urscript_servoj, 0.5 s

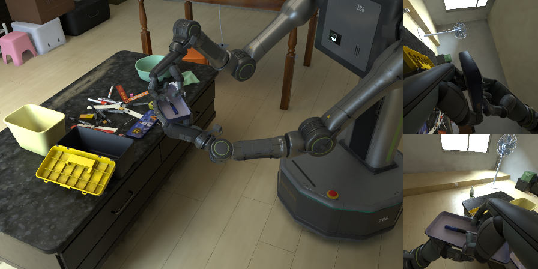R joints 51 4 88 21 -92 33, 786 -49 318, 0 47 -88, 100 0 0, 11, tips 21 35 128, 21 76 130, 8 52 88, -12 48 78, -25 47 70. L joints 37 -5 57 122 -41 -7, 784 -58 308, 0 -88 47, -100 0 0, 52, tips 17 -9 148, 17 -102 149, 8 -54 74, -12 -51 67, -26 -50 60. Torso joints 450. Camera 1029 1007 978, -25 -76 -60, -94 34 -3
servoj([0.8905, 0.0739, 1.5399, 0.3748, -1.5973, 0.5737]) # right
rq_move(231) # right
set_thumb([0.021, 0.035, 0.128]) # right
set_index([0.021, 0.076, 0.130]) # right
set_middle([0.008, 0.052, 0.088]) # right
set_ring([-0.012, 0.048, 0.078]) # right
set_little([-0.025, 0.047, 0.070]) # right
servoj([0.6515, -0.0830, 0.9920, 2.1244, -0.7138, -0.1189]) # left
rq_move(139) # left
set_thumb([0.017, -0.009, 0.148]) # left
set_index([0.017, -0.102, 0.149]) # left
set_middle([0.008, -0.054, 0.074]) # left
set_ring([-0.012, -0.051, 0.067]) # left
set_little([-0.026, -0.050, 0.060]) # left
set_torso([0.450])

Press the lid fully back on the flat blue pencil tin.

servoj([0.9223, 0.1787, 1.5835, 0.4368, -1.6584, 0.6506]) # right
rq_move(230) # right
set_index([0.021, 0.077, 0.129]) # right
set_little([-0.025, 0.047, 0.071]) # right
servoj([0.6516, -0.0831, 0.9927, 2.1230, -0.7133, -0.1178]) # left
rq_move(173) # left
set_thumb([0.019, -0.040, 0.144]) # left
set_index([0.020, -0.069, 0.144]) # left
set_middle([0.007, -0.053, 0.075]) # left
set_ring([-0.013, -0.052, 0.066]) # left
